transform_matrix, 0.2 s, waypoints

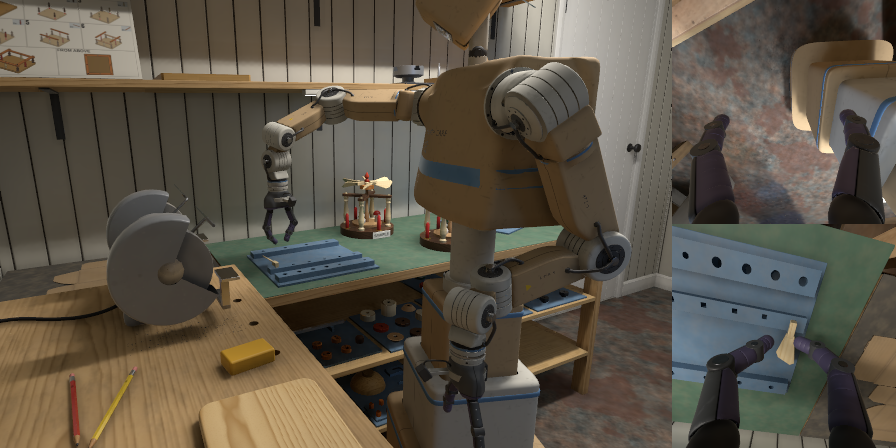R 446 -372 895, -1 0 -100, 88 48 -1, 22, tips 0 -20 146, 0 19 147. L 130 290 705, 0 0 -100, 0 -100 0, 126, tips 0 75 146, 0 -74 147. Base. Camera 428 951 1263, -11 -96 -24, -99 12 -1
right matrix: -0.484 0.875 -0.010 0.446 0.875 0.484 0.001 -0.372 0.005 -0.008 -1.000 0.895; gripper: 0.022; thumb: 0.000 -0.020 0.146; index: 0.000 0.019 0.147
left matrix: 1.000 0.000 -0.002 0.130 0.000 -1.000 0.002 0.290 -0.002 -0.002 -1.000 0.705; gripper: 0.126; thumb: 0.000 0.075 0.146; index: 0.000 -0.074 0.147
base: 0.000 0.000 0.000

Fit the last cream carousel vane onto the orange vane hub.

right matrix: -0.349 0.937 -0.002 0.463 0.937 0.349 0.001 -0.380 0.002 -0.002 -1.000 0.861; index: 0.000 0.020 0.146
left matrix: 1.000 0.000 -0.001 0.130 0.000 -1.000 0.001 0.290 -0.001 -0.001 -1.000 0.705
base: 0.000 0.000 0.001
